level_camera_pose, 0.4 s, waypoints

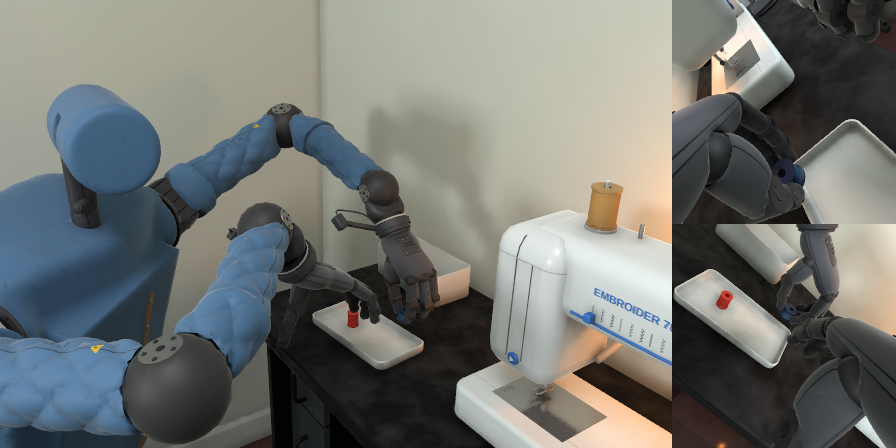R -22 505 819, 0 100 -1, 79 1 61, 96, tips 17 -26 116, 30 119 116, 6 120 117, -19 119 113. L 118 557 955, 1 100 0, -53 0 85, 20, tips 17 -29 123, 25 -65 124, 6 -65 125, -14 -59 121. Camera 628, 0 38 93, 100 1 0
R494626455500600499579501561096t500500500i500500500m500500500r500500500 L530639489501600500447500585020t500500500i500500500m500500500r500500500

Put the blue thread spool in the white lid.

R495626455m500500499r500499501 L518643487500600500447500585005t501491498i500505499m500505499
